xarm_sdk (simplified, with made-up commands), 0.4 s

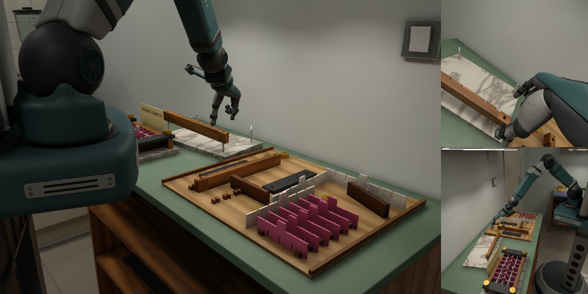R 458 474 949, -12 22 -97, 88 48 0, 47, tips 15 4 125, 15 88 126, 6 44 74. Base. Camera 108 -608 1254, 28 90 -33, 95 -30 -1
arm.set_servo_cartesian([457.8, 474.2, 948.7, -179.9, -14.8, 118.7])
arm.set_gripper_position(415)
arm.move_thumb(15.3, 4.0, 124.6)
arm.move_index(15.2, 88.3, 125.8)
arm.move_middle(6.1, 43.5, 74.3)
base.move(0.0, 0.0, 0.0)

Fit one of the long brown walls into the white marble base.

arm.set_servo_cartesian([456.7, 473.7, 940.5, -180.0, -14.8, 118.6])
arm.set_gripper_position(213)
arm.move_thumb(15.1, 21.2, 124.5)
arm.move_index(15.1, 76.0, 125.7)
arm.move_middle(6.3, 44.0, 74.2)
base.move(0.1, 0.0, 0.0)
